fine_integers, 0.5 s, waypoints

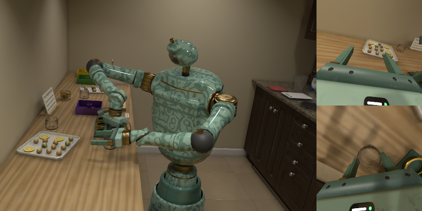R 393 -196 923, 15 0 -99, 5 -100 1, 65. L 544 -126 995, 62 -78 -12, -78 -62 1, 88. Base. Camera 1347 852 1596, -74 -59 -32, -65 76 10
39253,-19610,92310,31280,867,2360,6457,54392,-12580,99479,18000,-8604,15861,8800,0,0,0

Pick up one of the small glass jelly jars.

40039,-19908,101841,31281,873,2389,6059,54391,-12581,99498,17999,-8605,15863,8800,-17,10,2
